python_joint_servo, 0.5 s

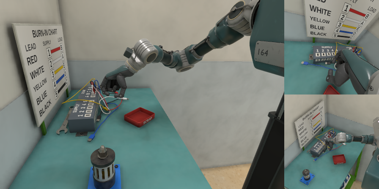R joints 20 51 -28 121 25 -80 80, 524 -223 932, 17 26 -95, 84 -54 1, 11, tips 17 28 106, 17 66 108, 6 43 74, -10 40 66, -21 39 60. Torso joints 740. Base. Camera 516 368 1194, -17 -91 -39, -98 17 4
arm.servo_j([0.355, 0.891, -0.494, 2.104, 0.428, -1.393, 1.388])
arm.gripper.move(0.011)
arm.move_thumb(0.017, 0.028, 0.106)
arm.move_index(0.017, 0.066, 0.108)
arm.move_middle(0.006, 0.043, 0.074)
arm.move_ring(-0.010, 0.040, 0.066)
arm.move_little(-0.021, 0.039, 0.060)
torso.move(0.740)
base.move(0.000, 0.000, 0.000)

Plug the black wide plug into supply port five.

arm.servo_j([0.241, 0.889, -0.449, 2.107, 0.380, -1.266, 1.483])
arm.move_thumb(0.017, 0.029, 0.106)
